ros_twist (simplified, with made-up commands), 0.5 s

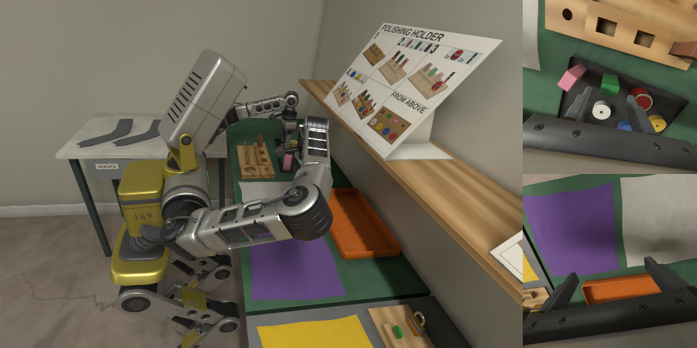R 394 -86 185, 0 0 -100, 0 100 0, 110. L 494 391 108, 0 0 -100, 3 100 0, 56. Base. Camera 95 -673 661, 22 80 -55, 97 -22 8

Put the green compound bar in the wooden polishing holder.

right_twist: {linear: {x: 0.000, y: 0.000, z: 0.000}, angular: {x: 0.00, y: 0.00, z: 0.00}}
right_gripper: {position: 0.110}
left_twist: {linear: {x: -0.001, y: -0.001, z: -0.070}, angular: {x: 0.00, y: 0.00, z: 0.00}}
left_gripper: {position: 0.056}
cmd_vel: {linear: {x: 0.000, y: 0.000}, angular: {z: 0.000}}
